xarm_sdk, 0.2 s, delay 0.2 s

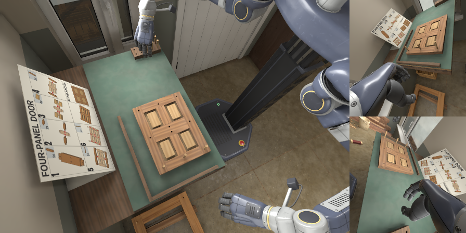R 455 -331 134, 0 1 -100, 55 83 1, 21, tips 15 29 124, 24 65 125, 6 65 125, -10 40 66, -21 39 60. L 434 384 143, 0 0 -100, -71 70 0, 45, tips 14 -17 125, 21 -78 126, 4 -77 126, -13 -78 122, -28 -80 109. Base. Camera 657 256 825, -23 -32 -92, -90 42 8
right.set_servo_cartesian([455.1, -331.2, 133.7, 179.4, -0.3, 146.6])
right.set_gripper_position(187)
right.move_thumb(14.6, 28.7, 124.0)
right.move_index(24.2, 64.8, 124.9)
right.move_middle(5.9, 64.9, 125.1)
right.move_ring(-9.6, 40.3, 65.8)
right.move_little(-21.4, 38.9, 59.5)
left.set_servo_cartesian([434.1, 383.8, 142.9, -180.0, 0.1, -134.5])
left.set_gripper_position(402)
left.move_thumb(14.4, -16.8, 124.8)
left.move_index(21.1, -77.6, 125.8)
left.move_middle(3.6, -77.0, 125.8)
left.move_ring(-12.8, -78.3, 122.0)
left.move_little(-27.7, -79.6, 109.2)
base.move(0.0, 0.0, 0.0)

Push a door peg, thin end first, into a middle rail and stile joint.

right.set_servo_cartesian([464.2, -427.7, 125.0, 180.0, -0.1, 149.4])
right.set_gripper_position(191)
right.move_thumb(14.6, 28.2, 123.9)
right.move_index(24.3, 65.5, 124.8)
right.move_middle(5.9, 65.5, 125.1)
right.move_little(-20.9, 39.3, 58.9)
left.set_servo_cartesian([434.1, 383.7, 143.0, -180.0, 0.1, -134.5])
left.set_gripper_position(397)
left.move_thumb(14.4, -16.9, 124.8)
left.move_index(21.1, -77.5, 125.6)
left.move_ring(-12.8, -79.0, 121.9)
left.move_little(-27.7, -79.3, 109.1)
base.move(0.1, 0.0, 0.0)
